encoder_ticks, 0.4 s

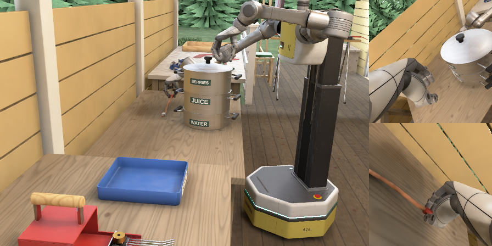R joints 45 36 -59 81 19 -74 69, 740 -253 51, -4 -17 -98, 97 -25 0, 14, tips 16 33 134, 25 63 136, 6 63 135, -11 44 65. L joints 42 94 -29 115 101 -60 1, 580 422 392, 0 0 -100, -82 57 0, 32, tips 15 -27 134, 25 -75 135, 6 -75 136, -11 -75 131. Torso joints 725. Base. Camera 1006 2088 660, -14 -94 -32, -99 14 2
2561,2455,1372,2970,2261,1207,2833,14,16,33,134,25,63,136,6,63,135,-11,44,65,2524,3116,1721,3360,3192,1367,2058,32,15,-27,134,25,-75,135,6,-75,136,-11,-75,131,725,0,0,2048

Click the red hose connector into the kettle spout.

2577,2474,1390,3013,2286,1164,2820,0,18,56,126,24,50,131,6,53,131,-11,45,61,2523,3116,1720,3361,3190,1368,2058,31,15,-27,134,25,-75,135,6,-75,135,-11,-76,131,727,0,0,2048
